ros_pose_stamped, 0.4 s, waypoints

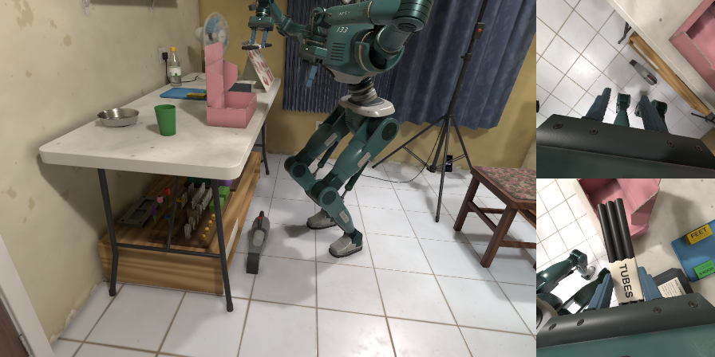R 344 -288 1016, 27 27 -92, 71 -70 0, 43. L 344 199 939, 21 -1 -98, 0 -100 1, 50. Base. Camera 902 1215 1153, -35 -81 -47, -93 37 4
right_pose: {position: {x: 0.3442, y: -0.2878, z: 1.0165}, orientation: {x: -0.904, y: -0.379, z: -0.182, w: 0.075}}
right_gripper: {position: 0.0433}
left_pose: {position: {x: 0.3440, y: 0.1985, z: 0.9388}, orientation: {x: 0.994, y: 0.001, z: 0.105, w: 0.004}}
left_gripper: {position: 0.0504}
base: {forward: 0.0000, left: 0.0000, turn_left: 0.000}

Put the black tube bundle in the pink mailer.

right_pose: {position: {x: 0.3316, y: -0.2749, z: 0.9317}, orientation: {x: -0.867, y: -0.458, z: -0.175, w: 0.090}}
right_gripper: {position: 0.0338}
left_pose: {position: {x: 0.3442, y: 0.1986, z: 0.9387}, orientation: {x: 0.994, y: 0.001, z: 0.106, w: 0.004}}
